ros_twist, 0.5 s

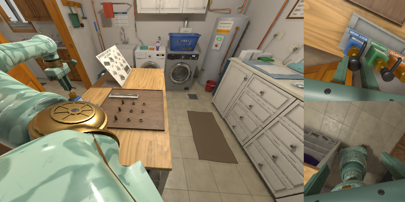R 432 -115 261, 0 0 -100, 0 -100 0, 110. L 24 763 177, -1 0 -100, -49 -87 1, 25. Base. Head 55 39. Camera 131 70 484, 45 63 -63, 82 -57 0

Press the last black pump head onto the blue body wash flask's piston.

right_twist: {linear: {x: 0.000, y: -0.001, z: 0.000}, angular: {x: 0.00, y: 0.00, z: 0.00}}
right_gripper: {position: 0.110}
left_twist: {linear: {x: 0.001, y: -0.001, z: -0.020}, angular: {x: 0.00, y: 0.00, z: 0.00}}
left_gripper: {position: 0.000}
cmd_vel: {linear: {x: 0.000, y: 0.000}, angular: {z: 0.000}}
head: {pan: 0.00, tilt: 0.00}
